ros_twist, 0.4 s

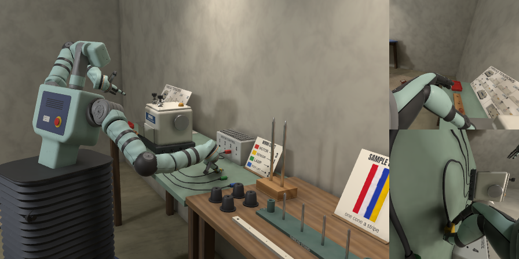R 474 -518 -2, 67 -18 -72, 26 97 0, 7, tips 13 25 105, 13 51 105, 6 37 58. L 485 172 279, 85 -14 -51, -16 -99 1, 81, tips 13 10 103, 18 -89 104, 3 -89 105. Base. Camera -901 -1588 613, 73 64 -24, 66 -75 0

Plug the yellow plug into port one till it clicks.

right_twist: {linear: {x: 0.064, y: 0.076, z: 0.126}, angular: {x: 0.00, y: 0.01, z: -0.07}}
right_gripper: {position: 0.000}
right_thumb: {thumb_x: 0.000, thumb_y: 0.000, thumb_z: 0.000}
right_index: {index_x: 0.000, index_y: 0.000, index_z: 0.000}
right_middle: {middle_x: 0.000, middle_y: 0.000, middle_z: -0.006}
left_twist: {linear: {x: 0.000, y: 0.000, z: 0.000}, angular: {x: 0.00, y: 0.00, z: 0.00}}
left_gripper: {position: 0.081}
left_thumb: {thumb_x: 0.000, thumb_y: 0.000, thumb_z: 0.000}
left_index: {index_x: 0.000, index_y: 0.000, index_z: 0.000}
left_middle: {middle_x: 0.000, middle_y: 0.000, middle_z: 0.000}
cmd_vel: {linear: {x: 0.000, y: 0.000}, angular: {z: 0.000}}
